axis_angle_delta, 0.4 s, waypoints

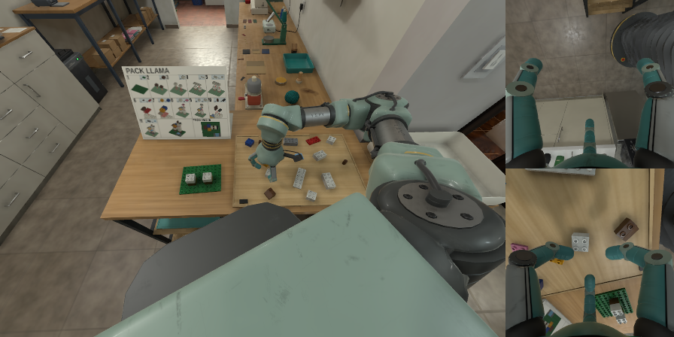R 373 -240 908, 2 -1 -100, -26 97 -1, 51, tips 0 -34 135, 29 17 135, -29 17 135. L 291 449 1166, 0 0 -100, 0 -100 0, 142, tips 0 82 147, 71 -41 147, -71 -41 147. Base. Head -27 56. Camera 88 -31 1439, 50 -25 -83, -45 -89 0

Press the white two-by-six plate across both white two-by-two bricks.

right position: -2.6 -5.3 -0.7; rotation: 0.00 0.01 -1.00 34.0; gripper: 5.1; thumb: 0.0 0.0 0.0; index: 0.0 0.0 0.0; middle: 0.0 0.0 0.0
left position: 0.0 0.0 0.0; rotation: 0.99 -0.12 0.03 0.1
base: 0.0 0.0 0.0
